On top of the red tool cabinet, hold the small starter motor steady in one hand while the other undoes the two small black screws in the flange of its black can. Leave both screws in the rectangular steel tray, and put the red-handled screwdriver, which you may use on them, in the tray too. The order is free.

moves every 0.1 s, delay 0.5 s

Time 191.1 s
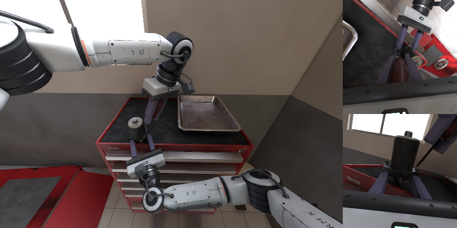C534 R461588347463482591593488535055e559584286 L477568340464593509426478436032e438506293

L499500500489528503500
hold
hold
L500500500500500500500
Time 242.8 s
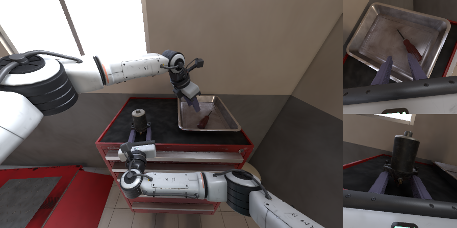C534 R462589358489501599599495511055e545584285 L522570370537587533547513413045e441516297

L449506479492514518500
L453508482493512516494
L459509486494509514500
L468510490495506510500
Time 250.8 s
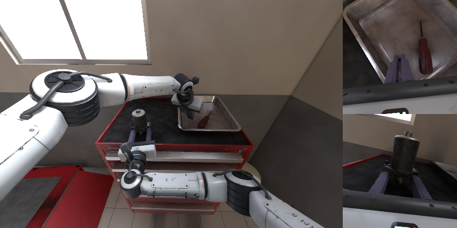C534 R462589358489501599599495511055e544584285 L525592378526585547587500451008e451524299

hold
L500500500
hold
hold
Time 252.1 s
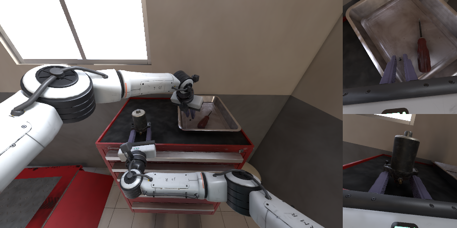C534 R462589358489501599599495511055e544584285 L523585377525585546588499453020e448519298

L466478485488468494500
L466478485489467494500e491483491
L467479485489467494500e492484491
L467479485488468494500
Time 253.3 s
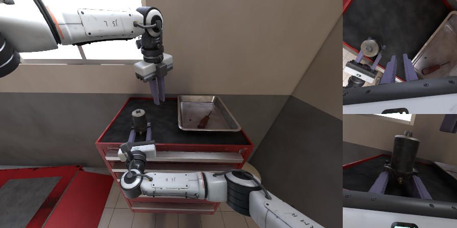C534 R462589358489501599599495511055e544584285 L481556359504598518560483578020e431498288

L467507493493482497500
L476516495495487498500
L486523496497492499500
L493528498e489506499
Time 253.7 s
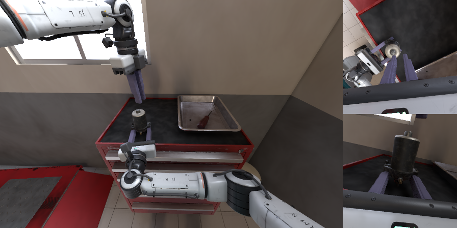C534 R462589358489501599599495511055e545584285 L461554355507600506523493597020e419498286

L498530499e492506500
L501528499e494508502
L502524499e496507502
L503519500
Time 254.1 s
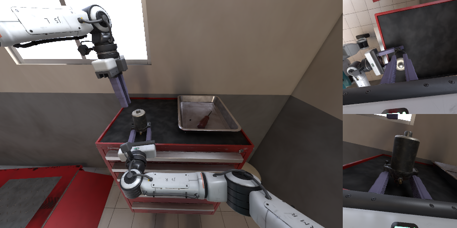C534 R462589358489501599599495511055e545584285 L450560352510599500502500600020e411501285

L504515500
L503511500
L501506499
hold
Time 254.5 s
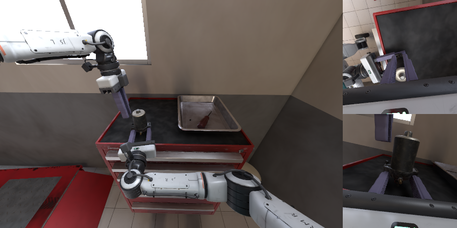C534 R462589358489501599599495511055e545584285 L450572352510600500502500600020e408504286

L500500500
hold
L501500500
hold
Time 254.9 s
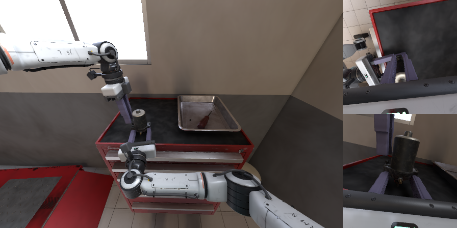C534 R462589358489501599599495511055e544584285 L451577352510600500502500600020e408506286

hold
L500501500
L500502500
L501504499
L501505499
L501506499
L501506499
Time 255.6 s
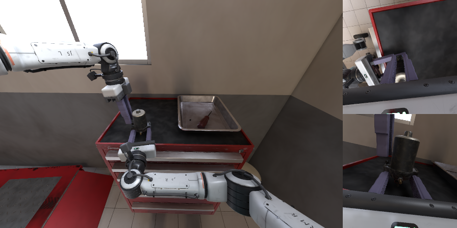C534 R462589358489501599599495511055e544584285 L451578352510600500502500600020e408506287

L501505500
L501503500
hold
hold
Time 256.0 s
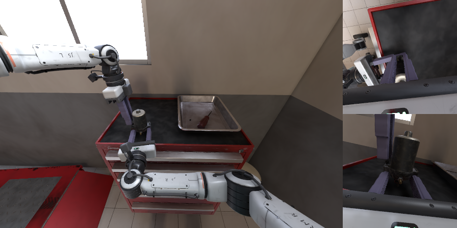C534 R462589358489501599599495511055e544584285 L452580352510600500502500600020e408507287

L500499500500500500494
hold
hold
hold
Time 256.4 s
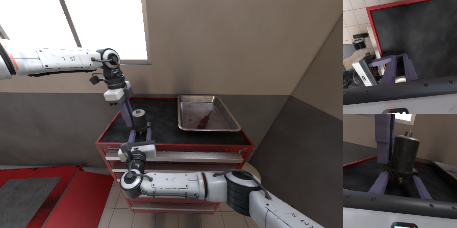C534 R462589358489501599599495511055e544584285 L452582352510600500502500600020e408507287

L500500500500500500495
hold
L500500500500500500497
hold
hold
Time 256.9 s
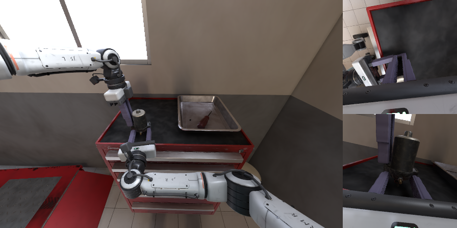C534 R462589358489501599599495511055e544584285 L452581352510600499502500600014e408507287

hold
hold
hold
hold
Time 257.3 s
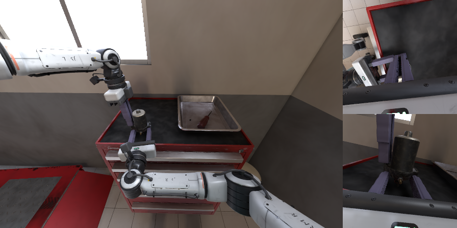C534 R462589358489501599599495511055e544584285 L452582352510600499502500600008e408507287

hold
L500499499
L500497499
L500494500
L500493500
L500493500
L500493499
L500494499
L500496500
hold
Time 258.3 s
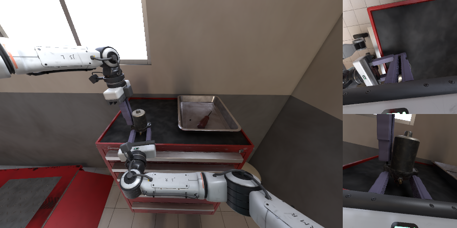C534 R462589358489501599599495511055e544584285 L452580352510600500502500600008e408507287

hold
hold
L498495499
L496488500
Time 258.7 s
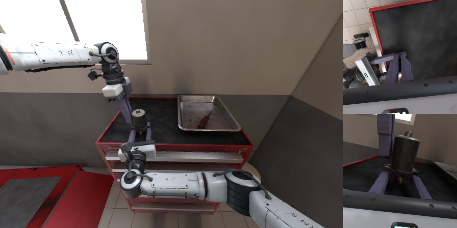C534 R462589358489501599599495511055e544584285 L452577352510600499502500600008e408506287

L494479500
L494471500
L497464501
L502461501501501500500
L509466502502506501500
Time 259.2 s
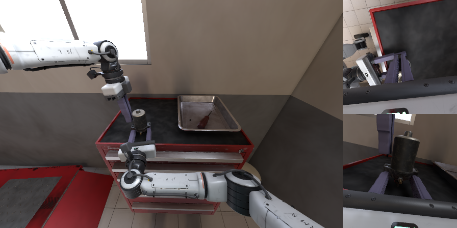C534 R462589358489501599599495511055e544584285 L451575352510600499502500600008e408505286

L516474503504512502500
L527485505506519504500
L535494506509526505500
L541501507510530506500
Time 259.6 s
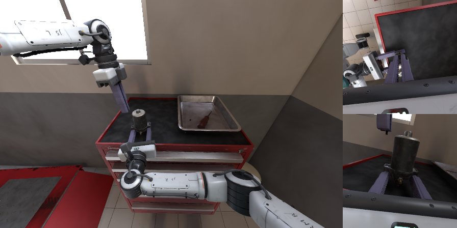C534 R462589358489501599599495511055e544584285 L450560352510599500503500600008e410501285

L543503508511532506500
L543507508511532506500e521497502
L542509508511532506500
L540511509511533506500
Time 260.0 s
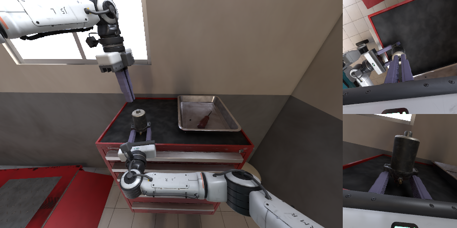C534 R462589358489501599599495511055e544584285 L461552354506600507531492595008e419498286

L540515510511533506500
L539519511511532505500
L538522511511532505500
L537523511511533506500
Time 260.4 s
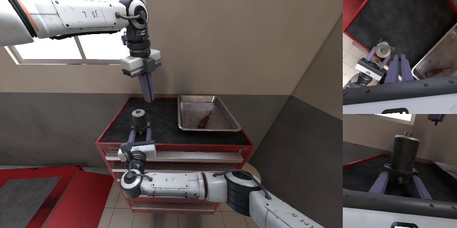C534 R462589358489501599599495511055e544584285 L480555358503598521573484567008e429497287

L538523511511533506500
L539522510511532505500
L537523509510530505500
L531524508509526504500
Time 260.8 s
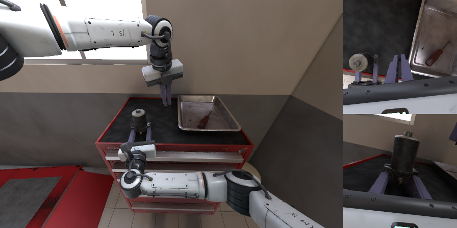C534 R462589358489501599599495511055e544584285 L497563363508594534597484521008e435501291

L525525508507520503500
L517526507504512502500
L510527505502505501500
L505525504501502500500
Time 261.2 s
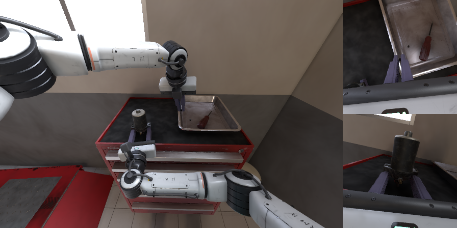C534 R462589358489501599599495511055e545584285 L514573367518589542595494471008e441509295

L503521502
L502515501
L501510500
L500506500
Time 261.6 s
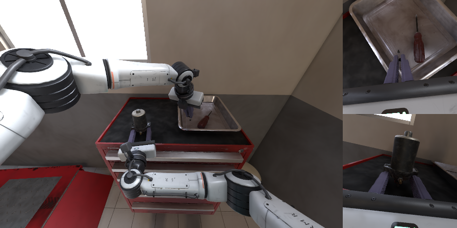C534 R462589358489501599599495511055e544584285 L522585370524587544587500452008e445517297

L499504500500500500512
hold
hold
hold
